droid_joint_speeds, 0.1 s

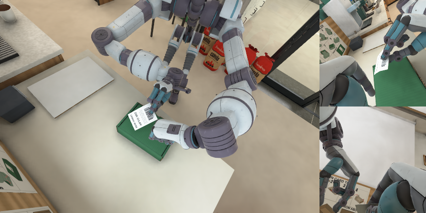R joints 110 27 -85 112 -31 -97 96, 852 4 180, 93 -12 -35, 31 -24 92, 0, tips 23 49 152, 25 65 155, 9 56 79. L joints 122 18 -54 48 96 -94 -59, 941 84 165, 0 -2 -100, -1 100 -2, 12, tips 21 -35 153, 23 -81 155, 9 -54 93. Torso joints 269. Base. Camera 1159 53 740, -52 -4 -85, -33 93 16

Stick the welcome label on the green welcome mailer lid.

[-0.05, 0.23, 0.01, 0.08, 0.01, 0.51, 0.54, 1.00, -0.009, 0.019, -0.010, 0.001, -0.024, -0.011, 0.000, 0.000, 0.000, 0.00, 0.00, 0.00, -0.01, 0.00, 0.00, -0.01, 0.90, 0.000, 0.000, 0.000, 0.000, 0.000, 0.000, 0.000, 0.000, 0.000, 0.001, 0.000, 0.000, 0.00]
